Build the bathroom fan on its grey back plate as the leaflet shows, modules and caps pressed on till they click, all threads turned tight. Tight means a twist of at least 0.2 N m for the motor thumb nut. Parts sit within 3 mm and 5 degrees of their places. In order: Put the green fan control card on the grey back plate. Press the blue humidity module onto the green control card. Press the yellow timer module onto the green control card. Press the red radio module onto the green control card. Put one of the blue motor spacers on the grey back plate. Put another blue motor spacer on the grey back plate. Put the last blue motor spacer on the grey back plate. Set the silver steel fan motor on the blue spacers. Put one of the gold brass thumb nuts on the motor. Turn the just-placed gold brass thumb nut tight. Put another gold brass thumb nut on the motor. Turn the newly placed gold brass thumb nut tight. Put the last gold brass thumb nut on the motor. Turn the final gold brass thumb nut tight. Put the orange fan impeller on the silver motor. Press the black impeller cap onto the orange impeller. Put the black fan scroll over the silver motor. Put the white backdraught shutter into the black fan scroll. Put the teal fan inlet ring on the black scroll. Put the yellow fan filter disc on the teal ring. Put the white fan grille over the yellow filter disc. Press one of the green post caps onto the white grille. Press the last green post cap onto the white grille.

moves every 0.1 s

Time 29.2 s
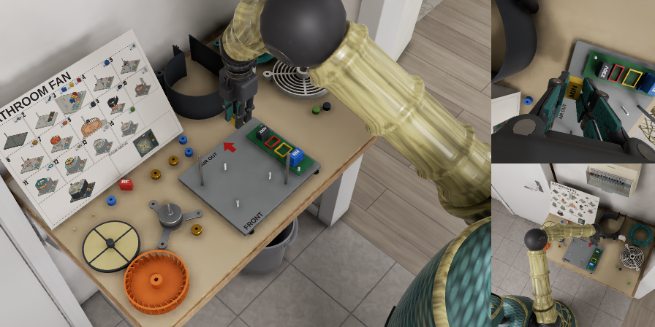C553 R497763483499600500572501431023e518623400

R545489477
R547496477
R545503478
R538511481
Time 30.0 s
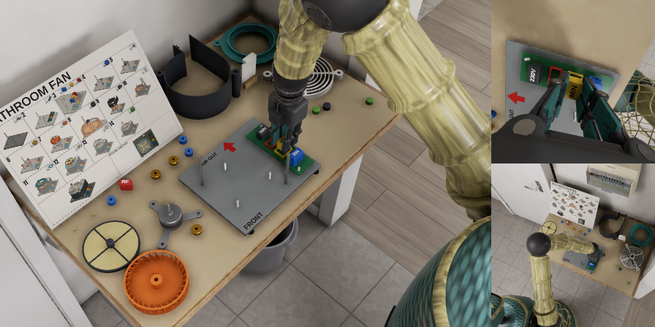C553 R523770470500600500572500431023e531611404

R500503500
hold
R501499500
R499499499
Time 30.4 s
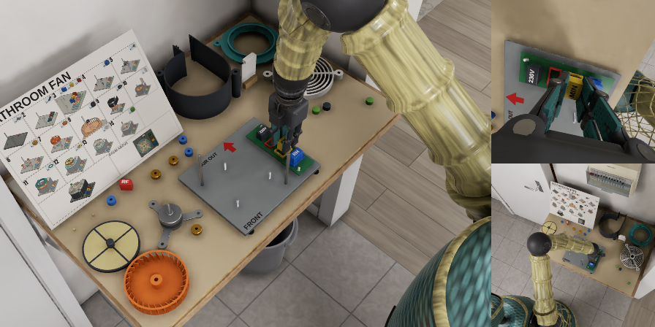C553 R524770470500600500572500431023e531612405

hold
R499501499
R500504499500499500500
R500506499
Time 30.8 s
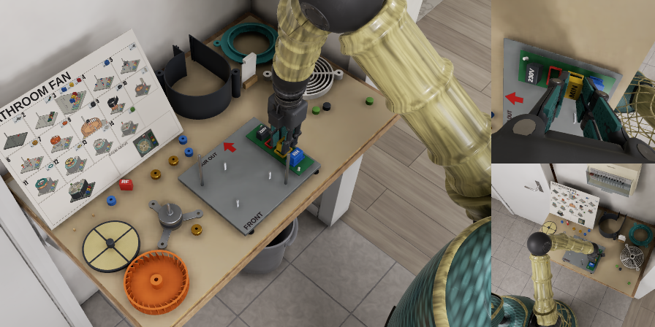C553 R523772469500600500573500431023e530612405

R500506499
R500506500
R500507499
R500509499
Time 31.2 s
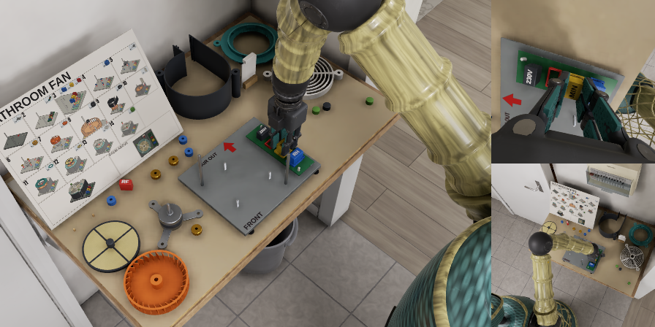C553 R523773469500600500573500431023e530613407

R500511499
R500513499
R500513499
R500514499
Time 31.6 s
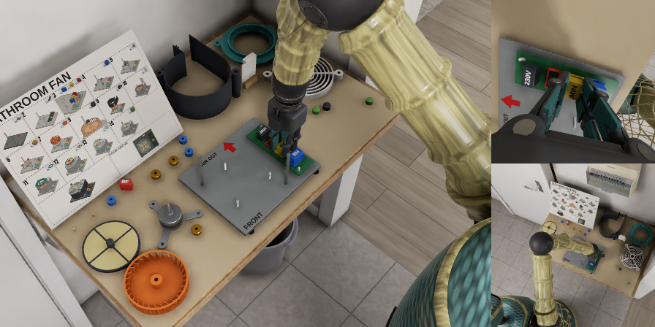C553 R523774469500600500573500431023e530614408

R500515499
R500511499
R500504499
R500500499
hold
